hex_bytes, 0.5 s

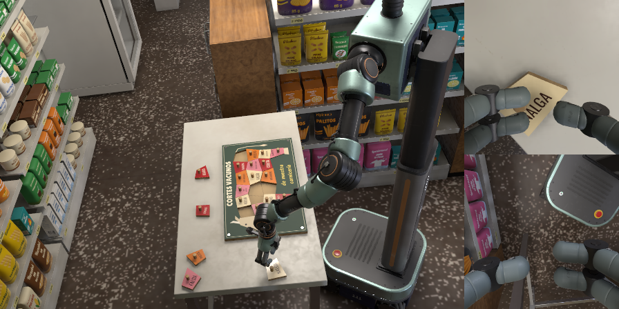R 388 1476 1710, 1 100 -6, 0 -6 -100, 18, tips 0 -18 129, 12 17 131, -12 17 130. L -46 1498 970, 0 100 0, 56 0 83, 18, tips 0 18 129, 12 -17 131, -12 -17 131. Base. Camera 2375, -9 70 71, 99 12 0

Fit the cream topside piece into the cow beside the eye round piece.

800800800800800800DB380080080080080080080080080074272286380280D7F5DCE800800800800800800800800800800800800
